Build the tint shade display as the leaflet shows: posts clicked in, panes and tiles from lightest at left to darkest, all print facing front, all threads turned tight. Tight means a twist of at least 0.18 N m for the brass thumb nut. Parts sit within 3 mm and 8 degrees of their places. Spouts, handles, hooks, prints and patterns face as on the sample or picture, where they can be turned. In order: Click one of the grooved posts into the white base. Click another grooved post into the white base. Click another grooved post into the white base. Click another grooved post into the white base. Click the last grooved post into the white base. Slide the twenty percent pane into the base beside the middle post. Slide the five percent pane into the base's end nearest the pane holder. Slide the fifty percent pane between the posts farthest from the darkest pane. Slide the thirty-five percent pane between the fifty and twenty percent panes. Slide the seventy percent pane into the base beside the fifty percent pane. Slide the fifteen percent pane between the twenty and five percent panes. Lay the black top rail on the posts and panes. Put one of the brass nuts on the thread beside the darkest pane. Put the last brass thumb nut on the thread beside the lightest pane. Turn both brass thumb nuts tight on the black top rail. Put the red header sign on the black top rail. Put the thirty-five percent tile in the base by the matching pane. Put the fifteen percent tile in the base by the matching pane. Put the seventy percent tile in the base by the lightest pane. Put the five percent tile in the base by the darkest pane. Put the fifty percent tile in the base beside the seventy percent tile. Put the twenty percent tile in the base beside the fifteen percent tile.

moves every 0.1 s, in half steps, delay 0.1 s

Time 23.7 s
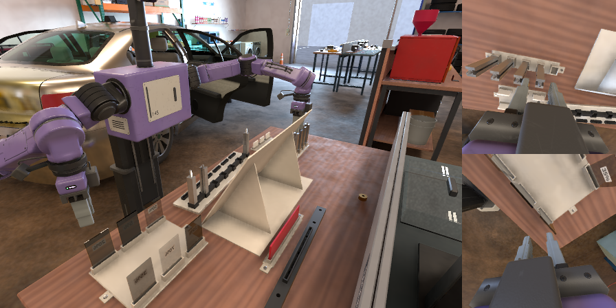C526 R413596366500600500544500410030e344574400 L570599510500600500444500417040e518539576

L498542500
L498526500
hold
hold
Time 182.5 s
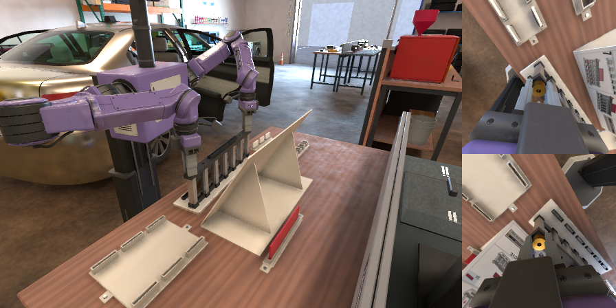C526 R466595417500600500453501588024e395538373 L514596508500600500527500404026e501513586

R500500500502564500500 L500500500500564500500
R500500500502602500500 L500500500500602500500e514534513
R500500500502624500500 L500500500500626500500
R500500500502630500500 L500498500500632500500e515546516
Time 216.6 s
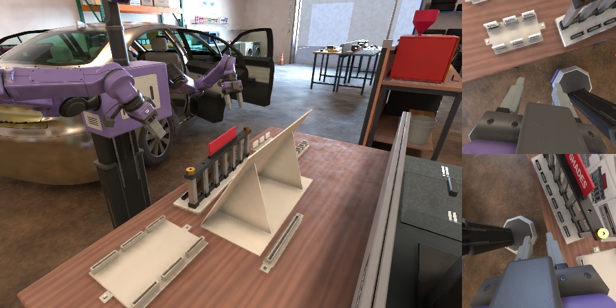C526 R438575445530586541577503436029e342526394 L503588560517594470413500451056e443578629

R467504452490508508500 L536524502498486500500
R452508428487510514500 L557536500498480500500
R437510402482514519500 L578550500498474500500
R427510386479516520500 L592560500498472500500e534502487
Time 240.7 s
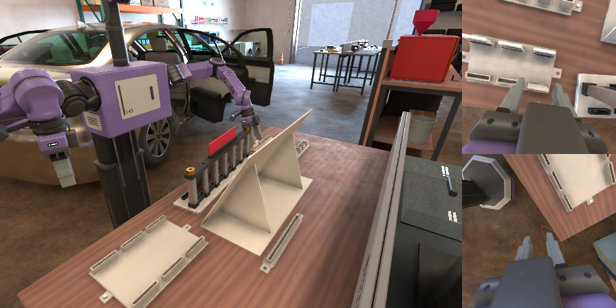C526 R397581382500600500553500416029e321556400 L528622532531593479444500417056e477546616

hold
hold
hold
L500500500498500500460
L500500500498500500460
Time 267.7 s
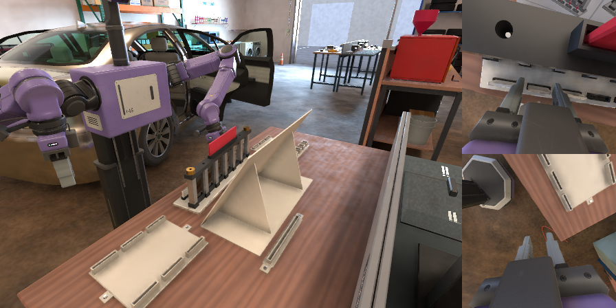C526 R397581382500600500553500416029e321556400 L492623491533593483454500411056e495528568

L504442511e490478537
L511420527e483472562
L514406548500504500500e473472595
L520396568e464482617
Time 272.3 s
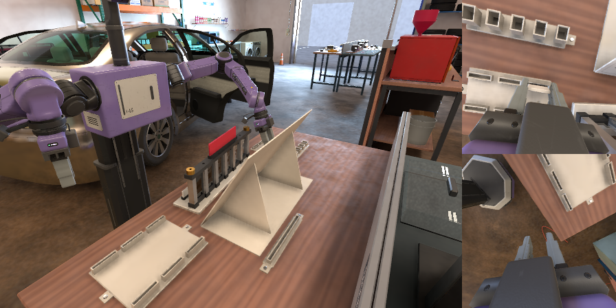C526 R397581382500600500553500415029e321556400 L544619523532592479444500417041e488538602

L489426494
L478420487500498500500
L462412477e490484508
L448402468500498500500
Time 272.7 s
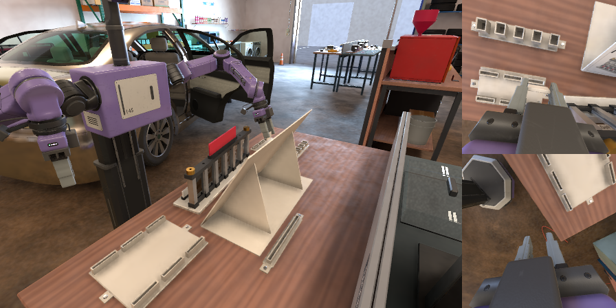C526 R398581382500600500553500416029e321556400 L541605521532592479445500417041e485534605

L437396460500498500500
L432394457500496500500
L428396454
L423400451502496502500
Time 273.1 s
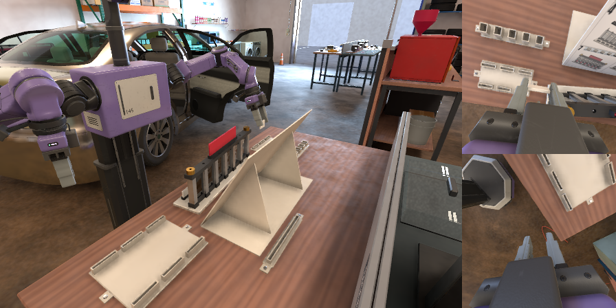C526 R397581382500600500553500416029e321556400 L530588514533592479446500416041e484528604

L412414444
L403436438500498502500e497440458
L394460432500498500500e499442449
L389480429500496500500e499442436
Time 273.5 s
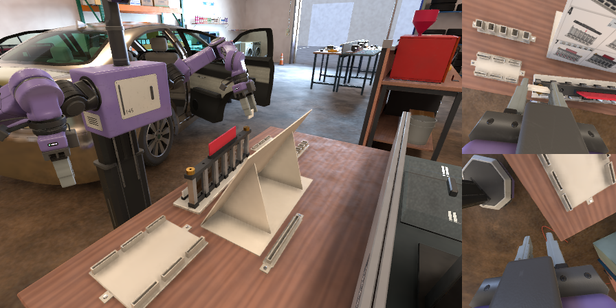C526 R397581382500600500553500416029e321556400 L515576504532592480448500415041e483518597

L387494426e498438426
L385502426e495438417
L390514423498498502500e494444407
L398532423500496502500e494452394
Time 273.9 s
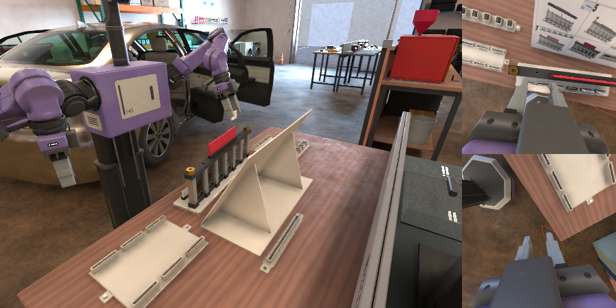C526 R397581382500600500553500415029e321556400 L499575493533592481449501414041e483510588

L412558424e498468385
L430582426e503488382
L444600428498498502500e507506381
L456610431e509522381
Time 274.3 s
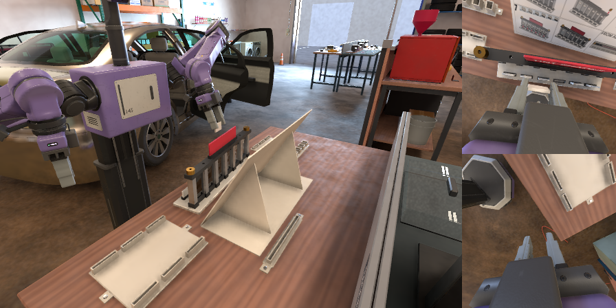C526 R397581382500600500553500415029e321556400 L484585481533593482451501413041e482503569

L461614434e507534381
L465616435498498500500e502542380
L468610438e498548387
L471600443498498500500e493550398
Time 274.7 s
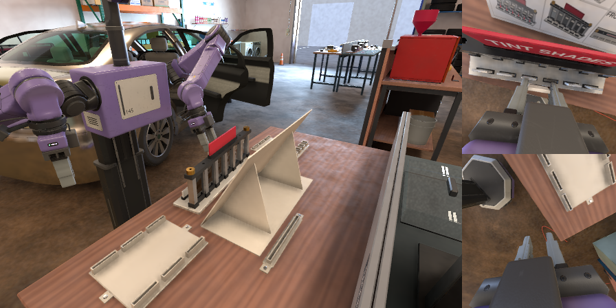C526 R397581382500600500553500416029e321556400 L478603470533593483453500412041e483507549

L477582454e494546423
L484558468498498500500e495536446
L492536482
L496516491
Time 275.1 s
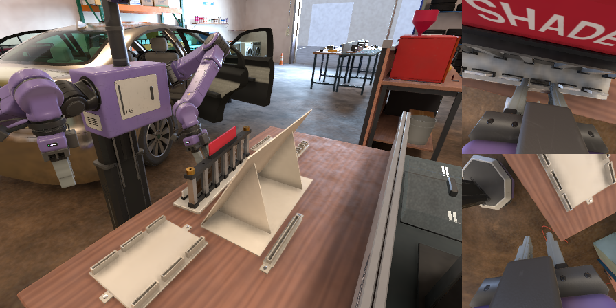C526 R397581382500600500553500416029e321556400 L474617462534593483454500411041e482515533

hold
hold
hold
L505504497
L511508494
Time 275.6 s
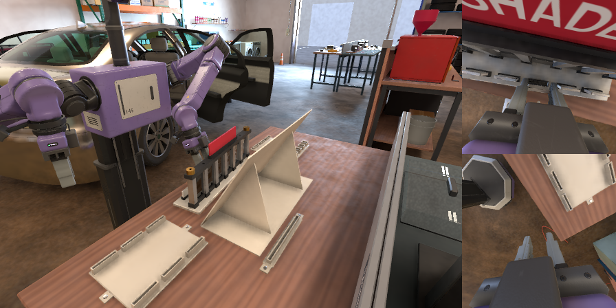C526 R397581382500600500553500416029e321556400 L474618461534592482454500411041e482516533

L511512494
L507512495498500500500
L502514498
L500516500500500500500
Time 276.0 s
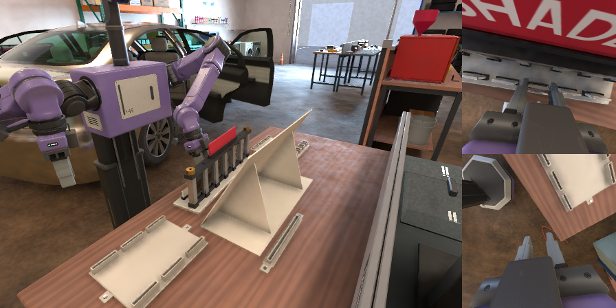C526 R397581382500600500553500415029e321556400 L476620460534592482454500411041e483517532

L498520500
L498522500
L498518502
hold
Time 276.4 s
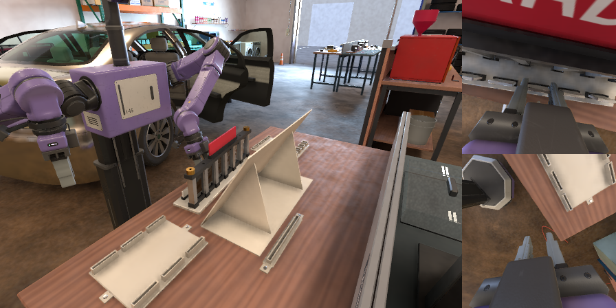C526 R397581382500600500553500416029e321556400 L475623460534592482454500411041e482519530

hold
L500502502500500502500
hold
hold
hold
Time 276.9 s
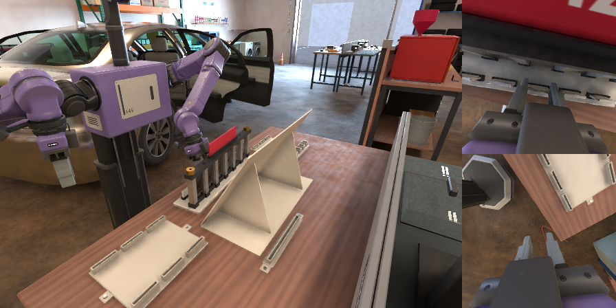C526 R397581382500600500553500416029e321556400 L475623460534592482454500411041e483519530

L498502502500500500515
hold
L500502500
hold
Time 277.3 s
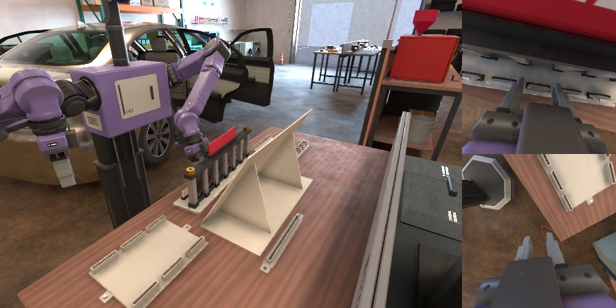C526 R397581382500600500553500415029e321556400 L475623461534592482454500411056e482519530

L500494500
L500484500
L495464505e502482519
L489442514500500500503
L470428532500500500515
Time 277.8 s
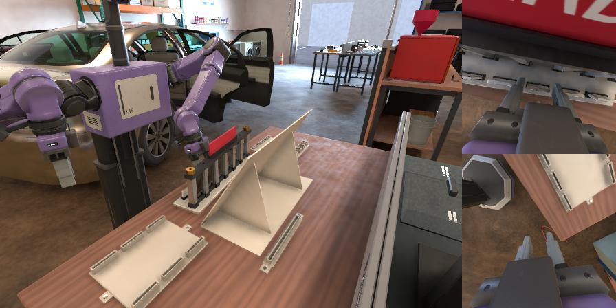C526 R397581382500600500553500415029e321556400 L475621460534592482454500411056e482518531

L449424554
L431426573500500500521e478432553
L423426582e475432558
L425432582e473440558
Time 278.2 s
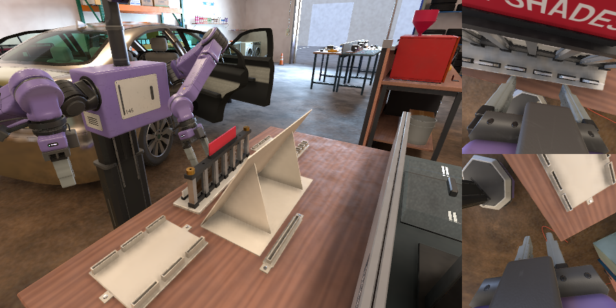C526 R398581382500600500553500416029e321556400 L468609468534592481453499411092e480508538

L432438575e472444553
L446450562e476456544
L460464544e481470531
L476480527
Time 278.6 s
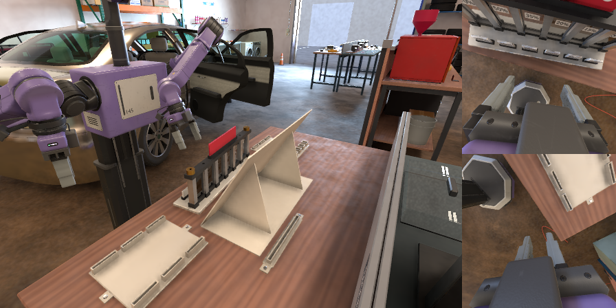C526 R397581382500600500553500416029e321556400 L457599480534592481454499411092e476499547

hold
hold
hold
hold
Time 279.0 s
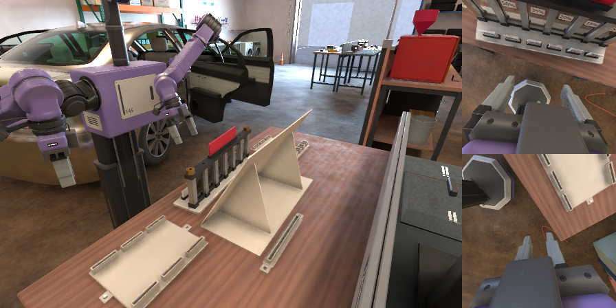C526 R397581382500600500553500416029e321556400 L454596483534592482454499411092e474497550

hold
hold
hold
hold
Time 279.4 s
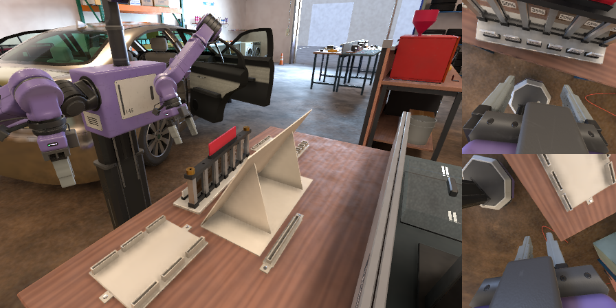C526 R397581382500600500553500416029e321556400 L454596483534592482454499411092e474497550

hold
hold
hold
hold
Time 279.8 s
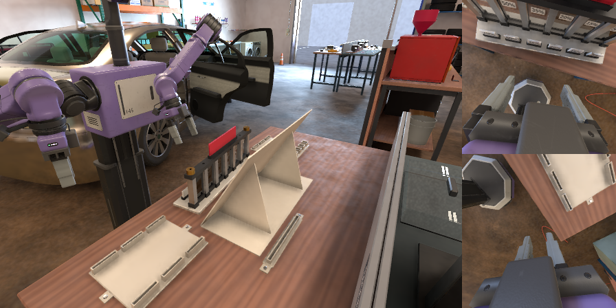C526 R397581382500600500553500416029e321556400 L454596483534592482454499411092e474497550

done
